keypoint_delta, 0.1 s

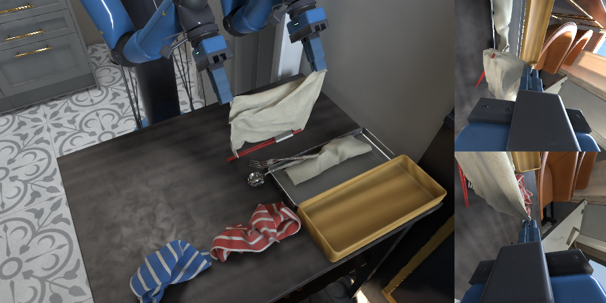R -8 504 590, 32 72 -62, 33 -70 -63, 1. L 216 504 704, 32 72 -62, 33 -69 -64, 3. Base. Camera 790, 0 76 65, 100 1 0

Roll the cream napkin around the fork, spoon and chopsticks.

R500500500498503503501497497 L500500500501497497499503503 B500500500
